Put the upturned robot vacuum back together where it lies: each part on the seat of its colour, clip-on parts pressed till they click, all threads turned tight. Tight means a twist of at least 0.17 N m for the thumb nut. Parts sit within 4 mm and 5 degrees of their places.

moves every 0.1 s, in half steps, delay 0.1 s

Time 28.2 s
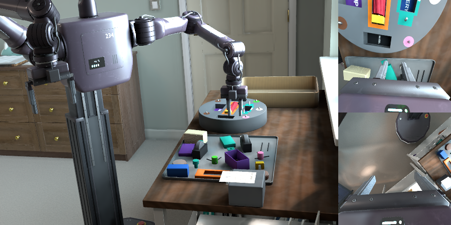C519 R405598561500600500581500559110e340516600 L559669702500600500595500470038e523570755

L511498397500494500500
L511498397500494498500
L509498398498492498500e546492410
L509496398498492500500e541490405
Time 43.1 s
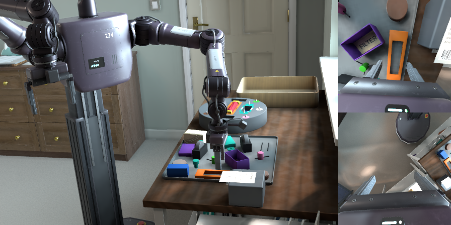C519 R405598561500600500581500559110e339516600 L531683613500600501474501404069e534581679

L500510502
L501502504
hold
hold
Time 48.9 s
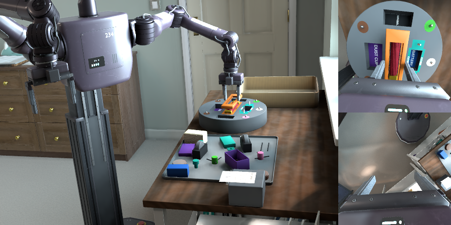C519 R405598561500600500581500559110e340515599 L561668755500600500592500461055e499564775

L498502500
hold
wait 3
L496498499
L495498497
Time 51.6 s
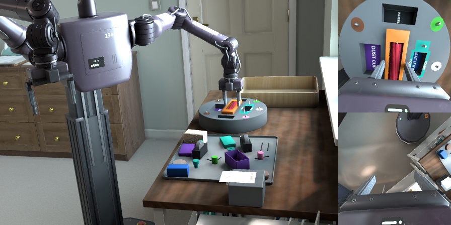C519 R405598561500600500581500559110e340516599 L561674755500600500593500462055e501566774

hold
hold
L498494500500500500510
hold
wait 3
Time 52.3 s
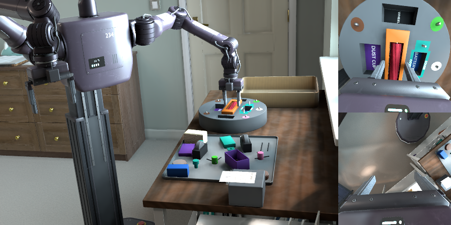C519 R405598561500600500581500559110e340516599 L561674755500600500593500462055e501565774

hold
L496496501
L497488495
L495478487500498500504
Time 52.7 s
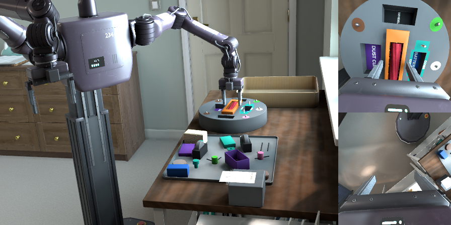C519 R405598561500600500581500559110e340516599 L561673755500600500593500462065e500565774

L493472469500494500500
L492474446500492500500
L489484422500488500500e515514493
L488494406500484500500
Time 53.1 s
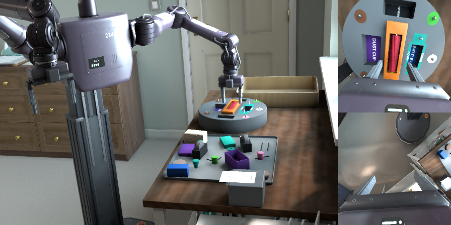C519 R405598562500600500581500559110e340516599 L560668748500600500594500466069e500565774

L489498400498484500500
L486498397498484500500
L486498397500482500500
L486498397500482500500
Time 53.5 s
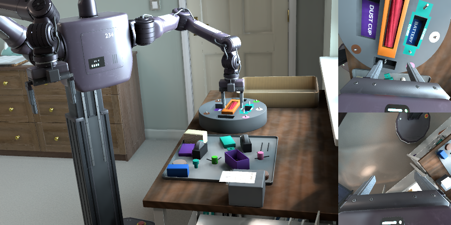C519 R405598561500600500581500559110e340516599 L558668726500600500597500478069e507567770

L486498397500484500500
L486500399500484500500
L486498399500482500500
L486498399500482500500
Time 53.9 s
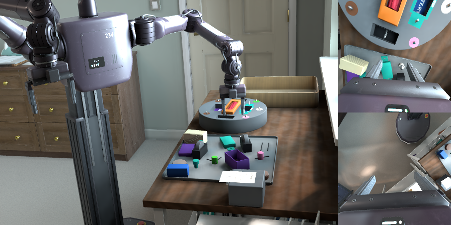C519 R405598561500600500581500559110e340516599 L556668703500600500600500491069e520569759

L486498397498484500500
L486498397498484500500
L486498399500482500500
L486498399500482500500e542498409
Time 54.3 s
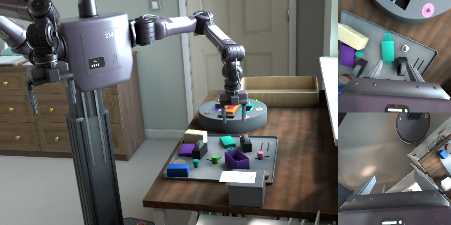C519 R405598561500600500581500559110e340516599 L553668677500600500600500506069e534570739

L488500396500482500500
L488504398500484498500
L486514399498484500500
L487522401498484500500
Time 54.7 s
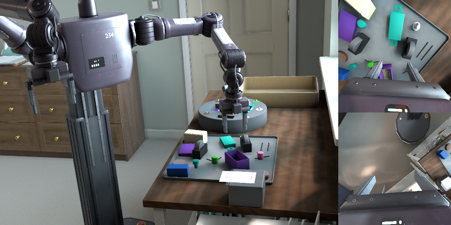C519 R405598561500600500581500559110e340516599 L551669653500600501598500519069e540571717

L489530410500484498500
L490534426500488498500
L491532451500492500500e494516436
L496524472498494500500e495508458
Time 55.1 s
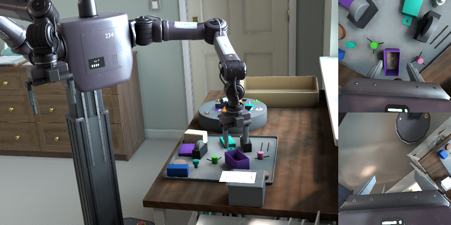C519 R405598561500600500581500559110e339516600 L549676635500600501596500529069e540575699

L498512490
L498506500
hold
hold
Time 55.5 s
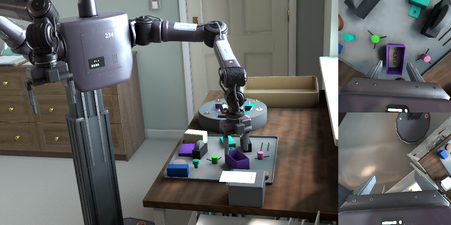C519 R405598561500600500581500559110e339516599 L549679632500600500595500531069e540576697

hold
hold
L500498502
L501498504
hold
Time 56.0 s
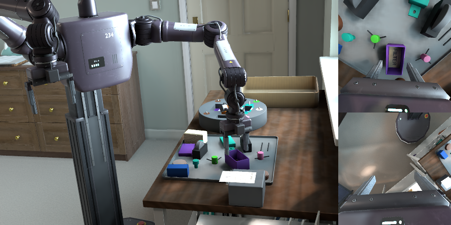C519 R405598561500600500581500559110e339516599 L549679632500600500595500531069e540576698

hold
hold
L498514502500498500500
L499530504500496500500
L499530504
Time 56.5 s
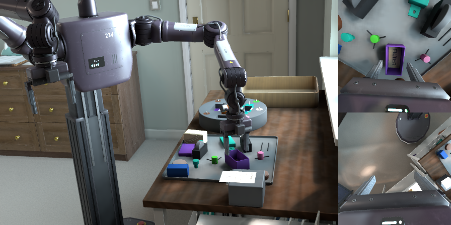C519 R405598561500600500581500559110e339516599 L549682633500600500595500532069e539577697

L498520502500498500500
L498508500
hold
hold
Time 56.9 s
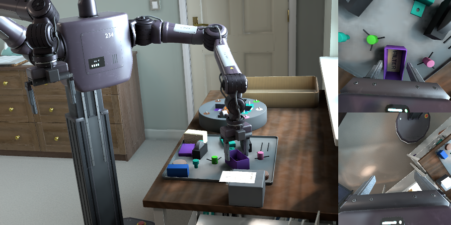C519 R405598561500600500581500559110e339516599 L549686633500600500594500533069e539579696

L498498502500500500460
L500498502500500500460
L500498500500500500460
L498498500
L498498502500500498460
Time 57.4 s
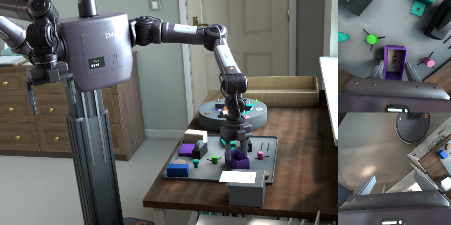C519 R405598561500600500581500559110e339516599 L549685632500600500594500533056e539579696

L498500502500500498490
L498494502500500500490
L498486502500500500490
L500464502
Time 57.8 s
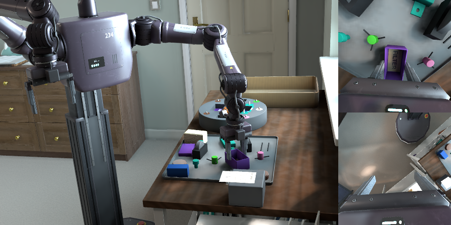C519 R405598561500600500581500559110e339516599 L549685633500600500594500533055e539579696

L499436506
L498416519500504500500
L496410540500508500500
L496424566500510502500
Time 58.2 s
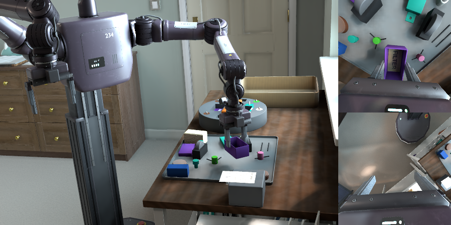C519 R405598561500600500581500559110e339516599 L549668637501600500595499531055e541572706

L497448589500514502500
L498472603500516500500
L497490609500516500500
L495498608500518500500
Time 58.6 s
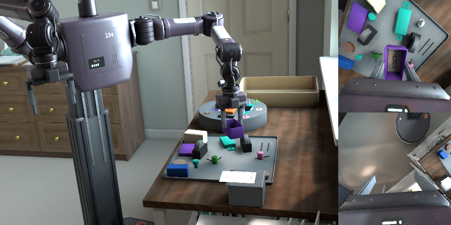C519 R405598561500600500581500559110e340516599 L548660659500600500598500519055e538569728

L495500608502518500500
L497498609502518500500
L495498610500518500500
L495498608500516500500e441504585
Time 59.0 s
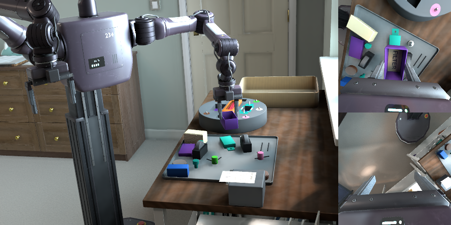C519 R405598561500600500581500559110e340516599 L547660683500600500600500505055e527569750

Re504500501 L495500608500516500500e435508579
L495500608500518500500e434496572
Re505496497 L495498610500518500500e432476562
L495498610502518500500
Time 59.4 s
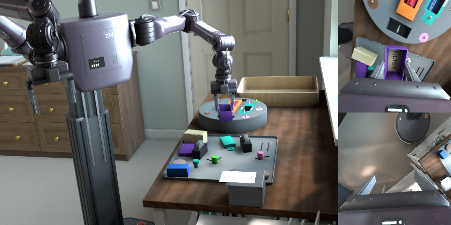C519 R405598562500600500581500559110e340516600 L546661707500600499600500492055e511567767

L495498610502518500500
L497498607500518500500
L495498608500518500500
L495498608500516500500e436484526
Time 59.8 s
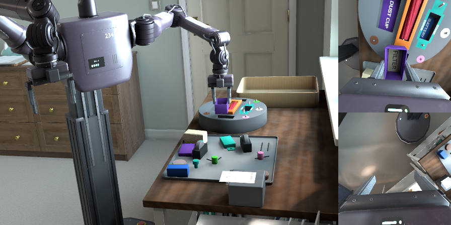C519 R405598561500600500581500559110e340516599 L546660728500600500598500480055e499563775

L495498608500516500500e441486521
L494498606502518500500e452484514
L496500597502516498500
L496506577500512500500
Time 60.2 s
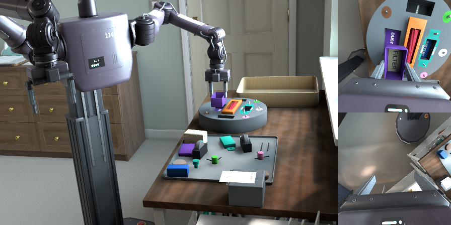C519 R405598561500600500581500559110e340515599 L545660752500600500595500467055e485559779

L497514552500508500500
L498520529502506500500
L498522511
L498518502
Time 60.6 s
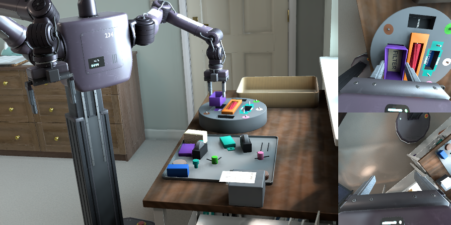C519 R405598561500600500581500559110e340515599 L544664762500600500592500462055e483558780

L498512500
hold
hold
hold
hold
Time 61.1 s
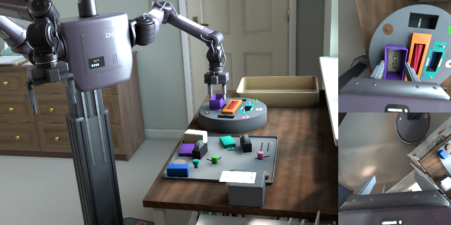C519 R405598561500600500581500559110e340515599 L545667762500600501592500462055e484558780

hold
hold
L496500499
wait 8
L498504500
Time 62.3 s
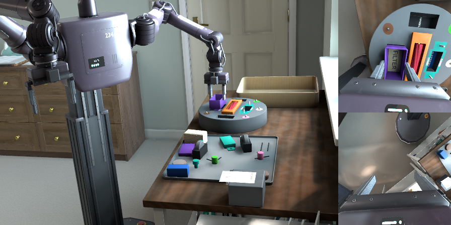C519 R405598561500600500581500559110e340515599 L544667762500600501592500462055e484558780

L498510500498500498500
L498512500
L496512501500500500500
L498508500
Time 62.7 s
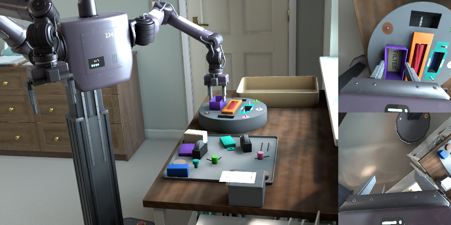C519 R405598561500600500581500559110e340515599 L544670762500600500592500462055e485559779

hold
hold
hold
L496506501e502510500
L496514501
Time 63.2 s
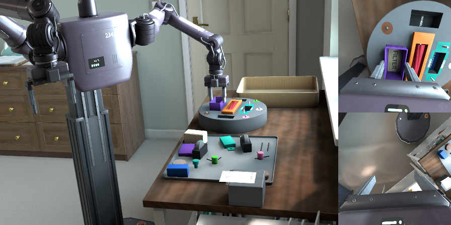C519 R405598561500600500581500559110e340515599 L544670762500600500592500462055e485560779

L498518500
L498518500
L498514500
L498506500
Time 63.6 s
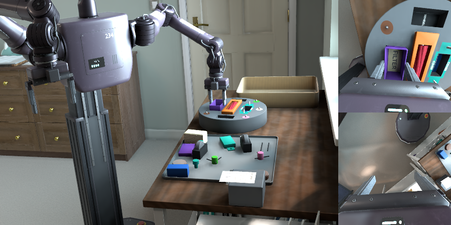C519 R405598561500600500581500559110e340516600 L544674762500600500592500462055e486562779

L498502500
hold
hold
L498502500500500500510
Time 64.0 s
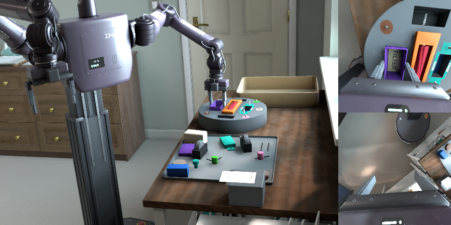C519 R405598561500600500581500559110e340516599 L544675762500600500592500462055e487562779

L498502500500500500507
hold
hold
L498498500
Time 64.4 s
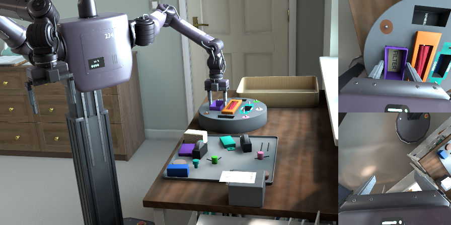C519 R405598561500600500581500559110e340516599 L544676762500600500592500462062e487562779

L496486501
L496474501500498498500
L492462493500494498500
L490458484500490500500
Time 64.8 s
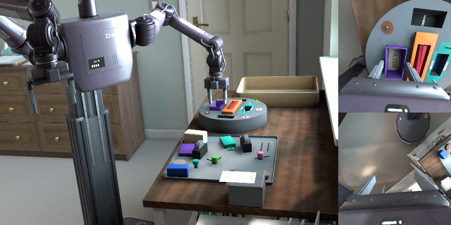C519 R405598561500600500581500559110e340516600 L544672762500600500593500463062e486561779

L483470471500482500500e486502503
L476488456500472500500e487514505
L473498449500466500500
L472500445498464500500
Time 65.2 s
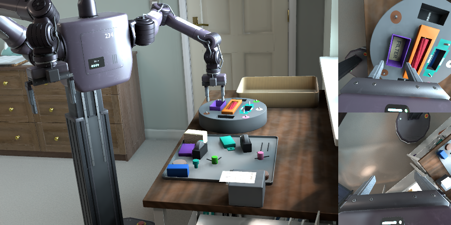C519 R405598561500600500581500559110e340516599 L540667754500600500598500479062e482561780

L471498443498462500500
L469498443500462500500
L469500441500462500500e508522498
L469500441500462500500
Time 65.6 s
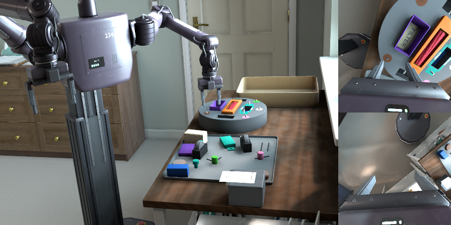C519 R405598561500600500581500559110e340516599 L534667741501600500600499508062e482563781

L469498443500462500500
L469498443498462500500e527502494
L469500443498462500500e537494490
L469502443500462500500
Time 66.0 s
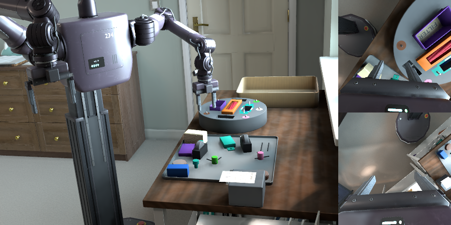C519 R405598561500600500581500559110e340516600 L528667728501600500593499537062e485566780

L469504443500462500500
L471506443498462500500
L471514443498462500500
L469520443500462500500
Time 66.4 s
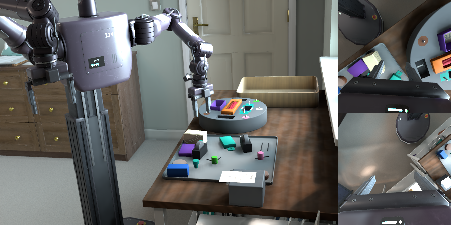C519 R405598561500600500581500559110e340515599 L522669715500600500578500562062e494567777

L469522443500460500500e563520462
L472522445500462500500
L473522449500466500500
L476520456498470500500
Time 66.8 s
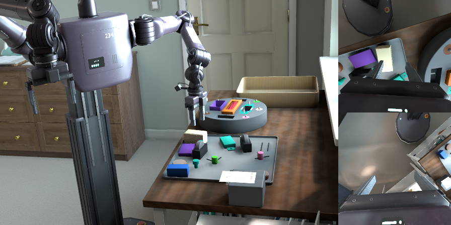C519 R405598561500600500581500559110e340516599 L516674702500600501557499582062e509570769

L483516471498478500500
L488510484500488500500e532496470
L492506493500494500500e520494481
hold
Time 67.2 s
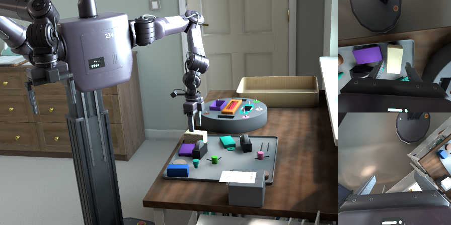C519 R405598561500600500581500559110e340516600 L512677696500600501545499589062e519570760

hold
hold
hold
L500512500
L498524500
